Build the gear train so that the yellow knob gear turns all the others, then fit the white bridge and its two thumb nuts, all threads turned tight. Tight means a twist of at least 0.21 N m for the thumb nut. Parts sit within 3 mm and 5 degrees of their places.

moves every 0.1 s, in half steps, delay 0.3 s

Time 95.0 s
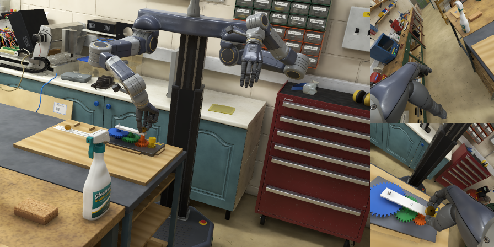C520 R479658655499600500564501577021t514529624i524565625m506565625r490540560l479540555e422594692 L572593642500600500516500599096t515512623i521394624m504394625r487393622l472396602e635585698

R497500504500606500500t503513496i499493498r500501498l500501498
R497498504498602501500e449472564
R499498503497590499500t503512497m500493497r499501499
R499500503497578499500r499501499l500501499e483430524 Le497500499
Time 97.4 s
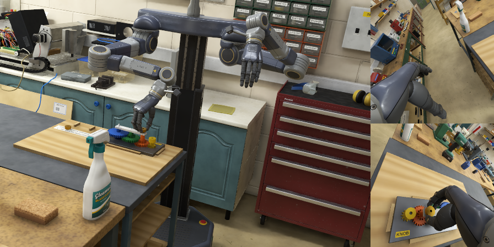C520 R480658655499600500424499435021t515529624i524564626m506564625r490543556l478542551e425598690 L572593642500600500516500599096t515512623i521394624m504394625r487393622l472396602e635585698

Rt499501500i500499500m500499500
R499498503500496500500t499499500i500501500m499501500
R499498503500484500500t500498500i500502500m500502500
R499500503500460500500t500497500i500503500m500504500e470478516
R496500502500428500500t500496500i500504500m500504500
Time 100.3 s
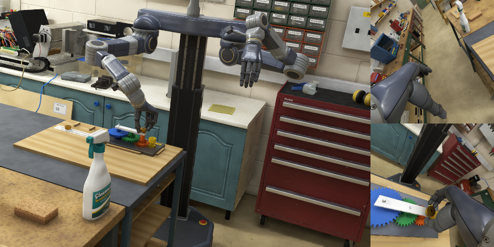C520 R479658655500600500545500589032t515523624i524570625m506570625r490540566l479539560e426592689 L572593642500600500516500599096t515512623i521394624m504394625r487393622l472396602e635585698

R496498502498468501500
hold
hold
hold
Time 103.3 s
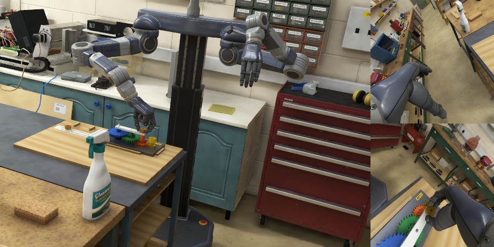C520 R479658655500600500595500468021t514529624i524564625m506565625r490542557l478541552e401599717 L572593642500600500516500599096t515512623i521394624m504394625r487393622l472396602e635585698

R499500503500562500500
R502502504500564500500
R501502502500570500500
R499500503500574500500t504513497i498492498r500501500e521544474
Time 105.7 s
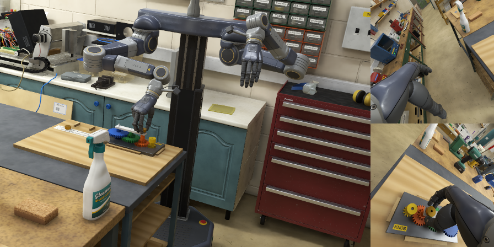C520 R480659655499600501470501405032t515524625i524570626m506570625r490542557l478541551e415599699 L572593642500600500516500599096t515512623i521394624m504394625r487393622l472396602e635585698

R499498503501408497500r500497504l500500502e460436550
R498498501499420498500l500500502
R499496498499436498500r500499503
R499498498499446498500r500500502l500500502
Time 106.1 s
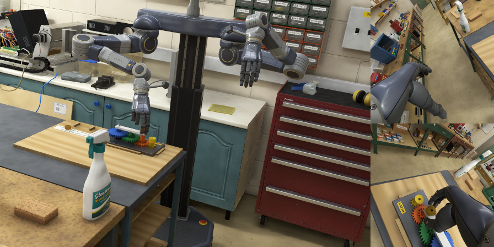C520 R480659656499600501534502406034t515522625i524571626m506571625r490541562l479539556e402588713 L571593642500600500516500599096t515512623i521394624m504394625r487393622l472396602e635585697

R497498499499448498500r500500502
R498498501500446500500l501500502e501508497
R500498500500444500500
R501500502499442498500e497558499
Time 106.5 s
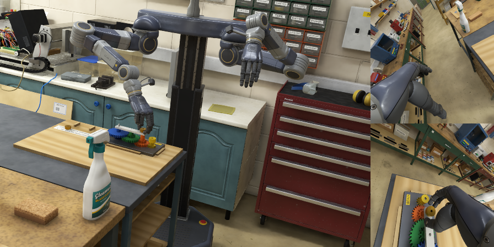C520 R479659655499600501572501430034t515522625i524571626m506571625r490540565l478539558e401579715 L572593642500600500516500599096t515512623i521394624m504394625r487393622l472396602e635585697

R500500504499440498500r500501500
R500498504500424500500
R501500502500404500500e539544448
R503500501500394500500
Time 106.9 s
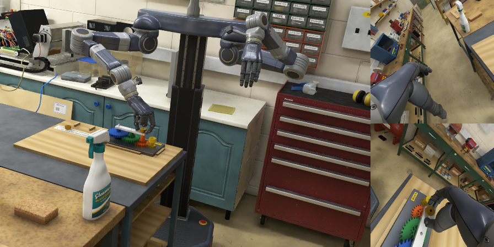C520 R479659655500600500595500467034t515522625i524571626m506571625r490540566l479539559e401589714 L572593642500600500516500599096t515512623i521394624m504394625r487393622l472396602e635585698

R503498501500394500500e570508420
R501498502501394502500
R499498503499394503500e585490427
R499500503498394501500
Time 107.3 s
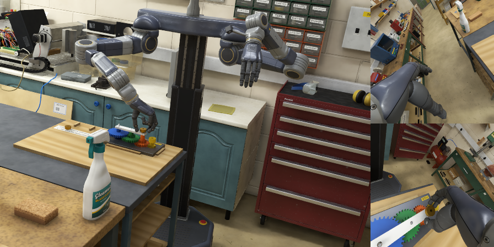C520 R480659655500600500591499542034t515522625i524571626m506571625r490540566l479539559e412596701 L572593642500600500516500599096t515512623i521394624m504394625r487393622l472396602e635585698

R499500503500396500500e586484444
R499500503501410502500
R498498501499430503500
R498498501498460501500
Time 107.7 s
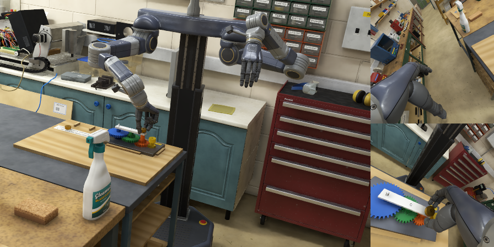C520 R480659655501600501533499595034t515522625i524571626m506571625r490540566l479539559e430594687 L572593642500600500516500599096t515512623i521394624m504394625r487393622l472396602e635585698

R496500502498486501500
R497500504e505492497
hold
hold
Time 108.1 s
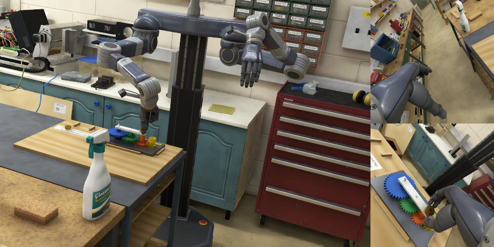C520 R480658655500600500499500600034t515522625i524571626m506571625r490540566l479539559e436592684 L572593642500600500516500599096t515512623i521394624m504394625r487393622l472396602e635585698

Rt500505499i500495499m500497500
Rt500506499i500493499m500495500
Rt500505500i500494500
Rt500503500i500501500m500495500
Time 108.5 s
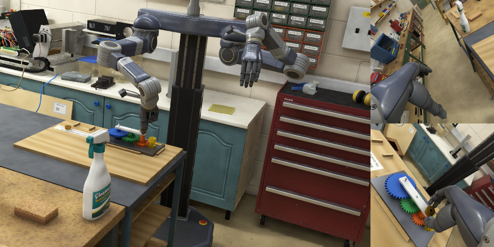C520 R480658655499600500499500600032t515523624i524570626m506570625r490540566l479539559e437591683 L572593642500600500516500599096t515512623i521394624m504394625r487393622l472396602e635585698

Rt500498500m500495500
R498500501500504500500t500499500i500499500m501500500
R496498502500516500500t501506499i500495500m500499499
R496498502499534498500t501511498i499493499m500496498r500500497l500500497
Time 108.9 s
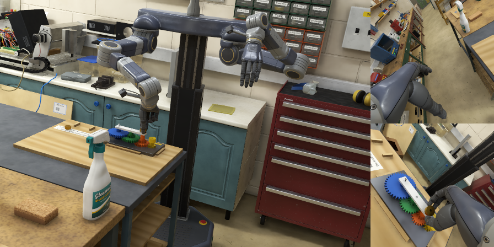C520 R480658655500600500499500600024t515527624i524567625m506565626r490540566l479539559e436591683 L572593642500600500516500599096t515512623i521394624m504394625r487393622l472396602e635585698

R496500502499564498500t501508498e456512523
R495500504500592500500t501508498r500500497
R497498504500602500500t502509498i499494498r500500497l501501498e424518550
R497500504499604498500t502511497m500495498r500500497l501501498e418510561
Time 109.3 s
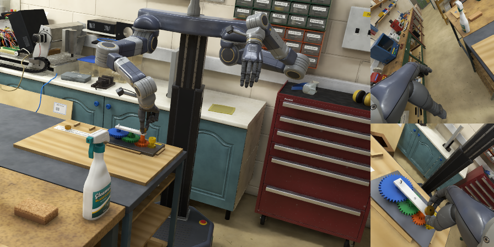C520 R480658655500600500527500596021t514529624i524565626m506565625r490540564l479539557e431593686 L572593642500600500516500599096t515512623i521394624m504394625r487393622l472396602e635585698

R497500504499606498500t503512497i499494498m500494498r500500497l501501498
R497498504500606500500t503513497i499493498r500500497l500500498e425506575
R497498504500604500500l500500498e435490573
R498500505499602498500r500501497l500500498e444472569
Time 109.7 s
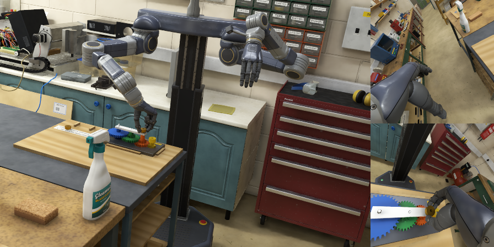C520 R479658655500600500588500547021t514529624i524565625m506565625r490540560l479540554e413596700 L572593642500600500516500599096t515512623i521394624m504394625r487393622l472396602e635585698

R500500504499592498500l500501498
R500498504500580500500e480436527 Le498500496
R499500503498570501500t504512496r499501499e498410505
R501500502498558501500 Le501494502
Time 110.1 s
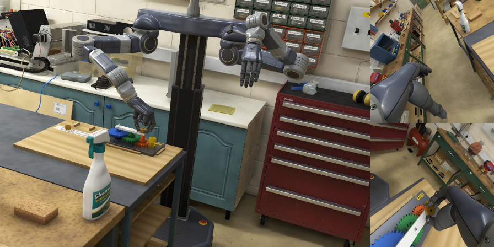C520 R479658655500600501596500474021t514529624i524565625m506565625r491541557l479541552e402591714 L572593642500600500516500599096t515512623i521394624m504394625r487393622l472396602e635585698

R502498504500546500500
R500500504500542500500t502508499i499495499m500496499r500502499l500501500e522446485
R501500506500542500500e508488494
R501500506502546499500t503508498
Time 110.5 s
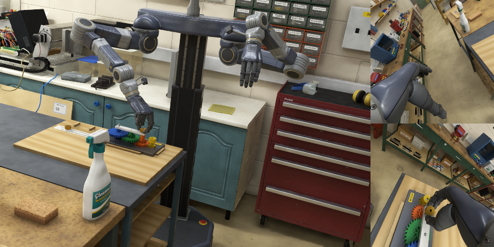C520 R479658655500600500575500434021t515529624i524565625m506564625r490542556l479541551e404571713 L572593642500600500516500599096t515512623i521394624m504394625r487393622l472396602e635584698

R500500504502558499500t503510497m500495498
R500500504500568500500t503511496i498494498m499494497
R501500502498578501500t503512497i498493498m499493497
R501500502500590500500e538562444
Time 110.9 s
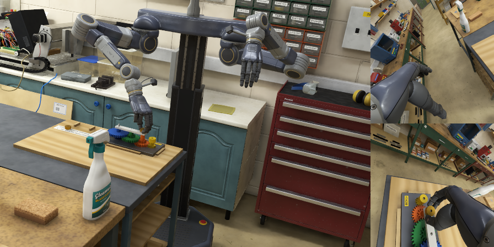C520 R479658655500600501546501411021t515529624i524565625m506565625r490543556l478542551e403575712 L572593642500600500516500599096t515512623i521394624m504394625r487393622l472396602e635584698

R501498502501602502500m500494498
R501498502501606502500e578550421
R501500502501602502500
R501500502501586502500e574540447
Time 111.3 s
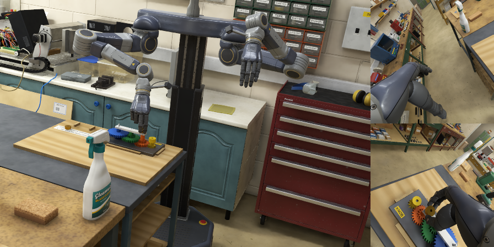C520 R479658655501600500482500402021t515529624i523565625m506564625r490543556l478542551e410589702 L572593642500600500516500599096t515512623i521394624m504394625r487393622l472396602e635585698

R500498504501564502500
R500498504501534502500
R499500503
hold
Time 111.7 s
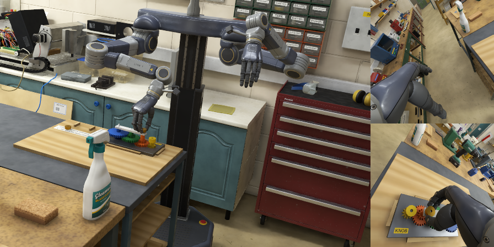C520 R480658655501600499427500432021t514529624i523564625m506564625r490543556l478542551e424597691 L572593642500600500516500599096t515512623i521394624m504394625r487393622l472396602e635584698

hold
Rt502509498i500496499m500497499
Rt500502500i500499500m500499500
R499498503502488499500t500499500i500501500m500501500
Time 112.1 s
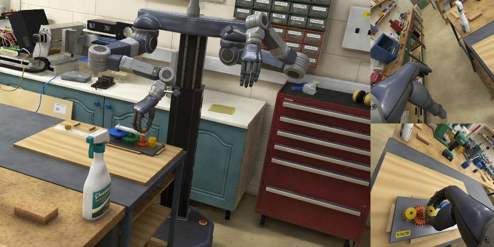C520 R480659655500600500424500435021t514529624i523564625m506564625r490543556l478542551e425598690 L572593642500600500516500599096t515512623i521394624m504394625r487393622l472396602e635584698

R499500503500468500500t500498500i499502500m500502500e475480512
R499500503500436500500t500497500i500503500m500503500
R497498504500408500500t500496500i500504500m500504500e426458555
R495498504500398500500
R495500504500396500500i500502500r500499502l500500502e425454575
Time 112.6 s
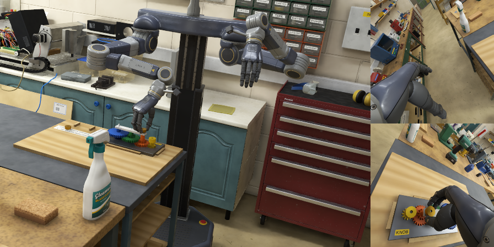C520 R480659655500600500437500423025t514527624i523566625m506567625r490543556l478542551e420594694 L572593642500600500516500599096t515512623i521394624m504394625r487393622l472396602e635585698

R497500504499400498500t501499500r500498506l501498505
R500500504501404497500i500501500m501501500r500498504l501497504e467430551
R499500503501422497500r500498506l501498504
R499496498499444498500r500499505l500500503e511424504
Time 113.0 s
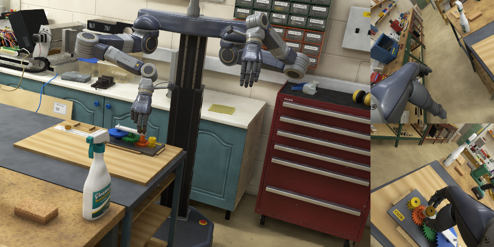C520 R479659655499600501509501400032t514523624i523570625m506570625r490543557l478542552e405584709 L572593642500600500516500599096t515512623i521394624m504394625r487393622l472396602e635584698

R499496498499456498500l500500503e517446494
R497498499499458498500r500500502e504482500
R498500501498458501500
R498500501498454501500l500500501
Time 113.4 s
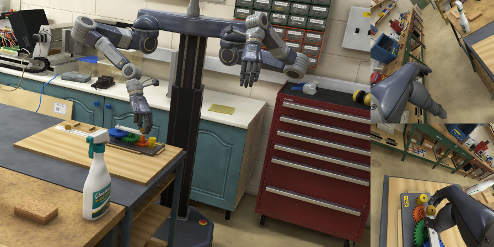C520 R479659655500600501559501419033t515523624i524571625m507571625r490540564l479540558e405569712 L572593642500600500516500599096t515512623i521394624m504394625r487393622l472396602e635584698

R499500503500448500500
R500498504501444497500
R502498504499442498500e503570492
R501500502500424500500
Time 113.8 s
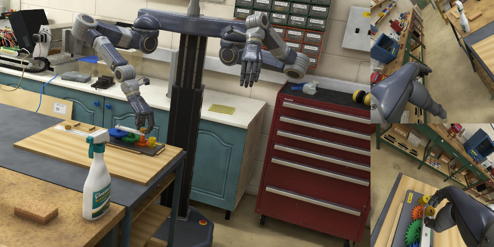C520 R479659655499600500582501443033t515523624i524571625m507571625r490540566l478539559e402579714 L572593642500600500516500599096t515512623i521394624m504394625r487393622l472396602e635584698

R501500502498404501500e540548445
R501500502500396500500
R501498502500394500500e568510423
R501498502498394501500
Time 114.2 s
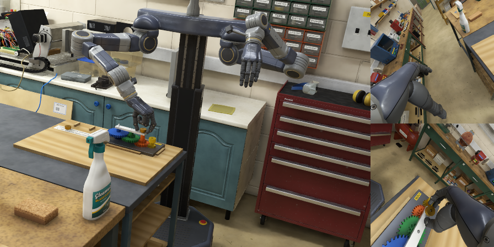C520 R479659655500600501600500493033t515523624i524571625m507571625r490540566l478539560e405592709 L572593642500600500516500599096t515512623i521394624m504394625r487393622l472396602e635584698

R501498502498394501500e586494426
R499500503499394503500
R499500503499396503500e588484443
R499500503499410503500
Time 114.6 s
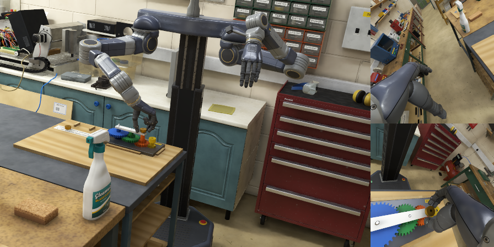C520 R480658655501600500574499567033t515523624i524571625m507571625r490540566l478539560e421594693 L572593642500600500516500599096t515512623i521394624m504394625r487393622l472396602e635584698

R498498501498428501500
R496498502498458501500
hold
hold
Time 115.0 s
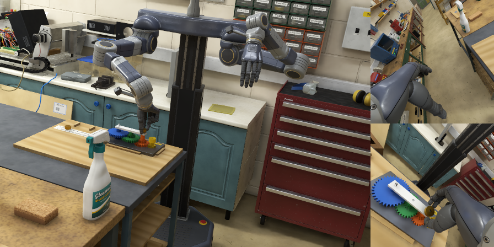C520 R480659655501600501511499599033t515523624i524571625m507571625r490540566l478539560e435591684 L572593642500600500516500599096t515512623i521394624m504394625r487393622l472396602e635585698

hold
hold
R499500503500500500500
R499500503e501518502
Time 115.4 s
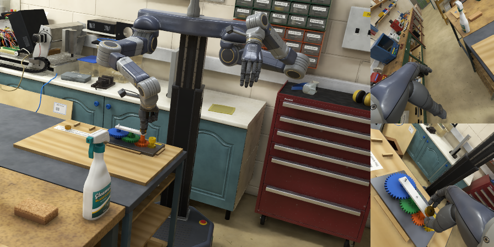C520 R480658655500600500499500600033t515523624i524571625m507571625r490540566l478539560e436591684 L572593642500600500516500599096t515512623i521394624m504394625r487393622l472396602e635584698

Rt500501500i500499500m500499500e503530501
Rt500505500i500495500m500495500
Ri500495500
Rt500505500i500494500m500495500
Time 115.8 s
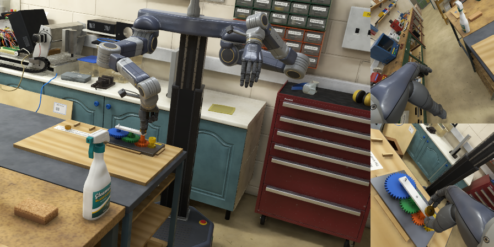C520 R480658655500600500499500600033t515523624i524571625m507571625r490540566l478539560e436594684 L572593642500600500516500599096t515512623i521394624m504394625r487393622l472396602e635584698

Rt500504500i500494500m500495500
Rt500499500i500499500m500497500
Rt501513496i499493497m499494497r500500499l501500499
Rt503527490i498487495m499489494r500500497l501500497
Rt504535485i497482493m499485492
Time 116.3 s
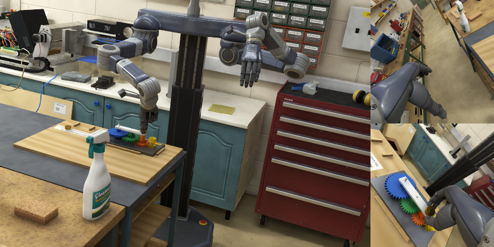C520 R480658655500600500499500600023t515527625i524565626m507565626r490540566l478539560e436595684 L572593642500600500516500599096t515512623i521394624m504394625r487393622l472396602e635584698

R499498503500510500500t504533486r500500497l501500497
R497498504500526500500m500485493r500500497e486498507
R497498504498552501500l500500498
R497498504498582501500r500500497l500500498
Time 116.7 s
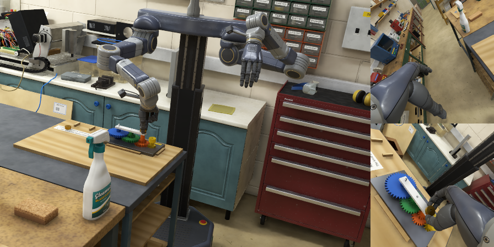C520 R480659655500600500502500600019t515530624i523564625m506564624r490540562l479539556e435595684 L572593642500600500516500599096t515512623i521394624m504394625r487393622l472396602e635584698

R496498502499602498500e428522545
R497498504499606498500r500501497l500501498
R497498504500606500500
R497498504500606500500
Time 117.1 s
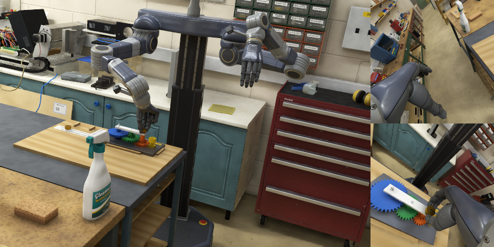C520 R479659655500600500556500583019t515530624i523564625m507564624r491540559l479540554e424598691 L572593642500600500516500599096t515512623i521394624m504394625r487393622l472396602e635584698

R497498504500606500500r499501499l500501499e431512579
R497498504497606499500
R497498504497598499500e451482565
R499498503499586498500r500501499l500501499
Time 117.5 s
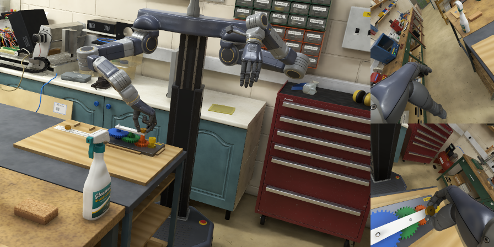C520 R479659655499600501599501516019t515530624i523564625m507564624r490541557l479541552e408602707 L572593642500600500516500599096t515512623i521394624m504394625r487393622l472396602e635585698

R499500503500578500500
R499500503499574503500e485468516
R500500504500570500500e495508513
R500500504500568500500e505562515
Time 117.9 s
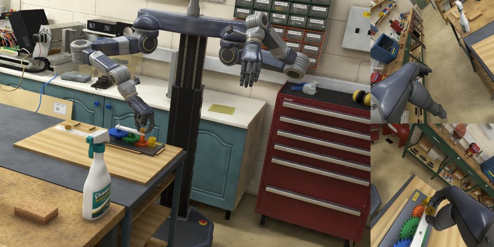C520 R479659655500600501587500450019t515530624i523564625m507564625r490542556l478542551e400597719 L572593642500600500516500599096t515512623i521394624m504394625r487393622l472396602e635584698

R500500504500576500500e525614515
R499498503500590500500e545616496
R498498501500592500500t509532486m498483493r500501500
R498498501499586503500
